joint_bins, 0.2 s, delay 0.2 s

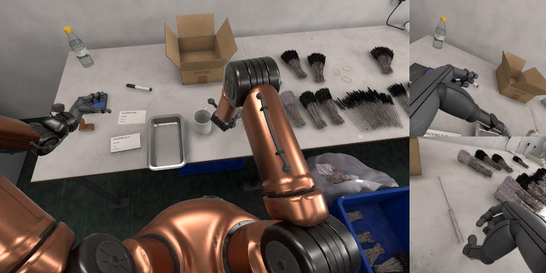R joints -11 75 -19 94 55 -36 24, 582 -187 47, 43 18 -89, 37 -93 -1, 10, tips 14 23 90, 14 55 92, 5 37 62, -8 34 55. L joints 31 41 -6 108 103 52 -77, 534 268 263, 33 -90 -30, -91 -38 16, 81, tips 13 10 103, 18 -89 104, 3 -89 105, -11 -90 102. Torso joints 177. Camera 47 -8 809, 50 -7 -87, -13 -99 0

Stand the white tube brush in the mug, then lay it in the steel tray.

128 129 128 126 129 129 127 35 128 127 129 128 129 128 128 128 128 128 128 128 128 128 128 128 128 128 128 255 128 128 128 128 128 128 128 128 128 128 128 128 128
